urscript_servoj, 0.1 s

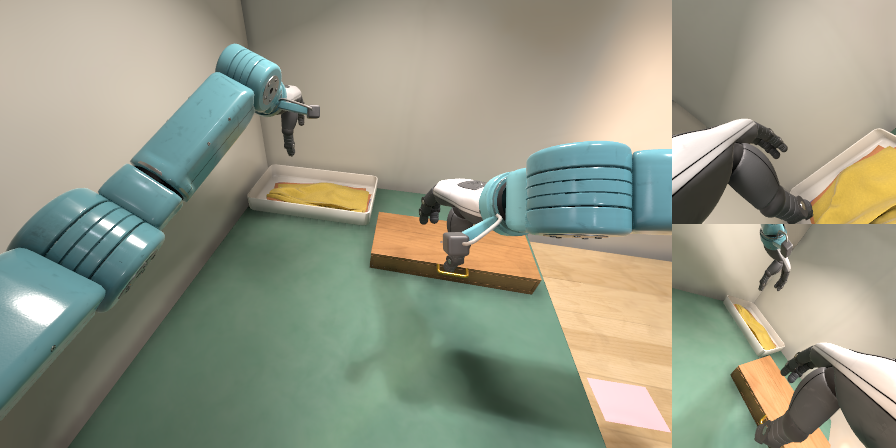R joints 118 50 -104 130 52 -69 80, 508 -154 148, 18 2 -98, 97 16 18, 73, tips 15 3 124, 21 91 125, 4 90 126. L joints 88 2 -41 47 22 -61 25, 781 87 193, 33 -4 -94, -94 10 -33, 73, tips 15 -3 124, 22 -91 126, 4 -91 125. Torso joints 255. Base. Head 0 40. Camera 174 0 459, 76 0 -64, 0 -100 0
servoj([2.0582, 0.8729, -1.8190, 2.2622, 0.9063, -1.2099, 1.4024]) # right
rq_move(62) # right
set_thumb([0.015, 0.003, 0.124]) # right
set_index([0.021, 0.091, 0.125]) # right
set_middle([0.004, 0.090, 0.126]) # right
servoj([1.5335, 0.0335, -0.7138, 0.8167, 0.3900, -1.0688, 0.4356]) # left
rq_move(62) # left
set_thumb([0.015, -0.003, 0.124]) # left
set_index([0.022, -0.091, 0.126]) # left
set_middle([0.004, -0.091, 0.125]) # left
set_torso([0.255])
set_base([0.000, 0.000, 0.0000])
set_head([0.0008, 0.7006])

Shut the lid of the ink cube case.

halt
